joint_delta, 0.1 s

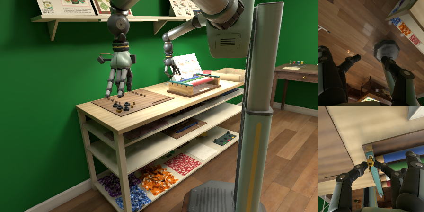R joints 98 69 -125 68 -68 13 -138, 459 -623 150, -5 0 -100, -67 -74 4, 12, tips 0 -16 145, 23 85 141, 0 14 146, -23 83 142. L joints 132 66 -132 122 -79 11 -129, 425 368 299, 0 0 -100, 0 -100 0, 50, tips 0 35 145, 23 -98 133, 0 -33 147, -23 -99 133. Torso joints 850. Base. Camera 92 1072 503, 26 -90 -34, -96 -26 -5

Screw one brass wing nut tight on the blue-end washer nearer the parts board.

R482498510490506505494488t500505498i500499500m500493498r500500501 L500501500501500499500500t500500500i500496497m500500500r500496497 B500500500
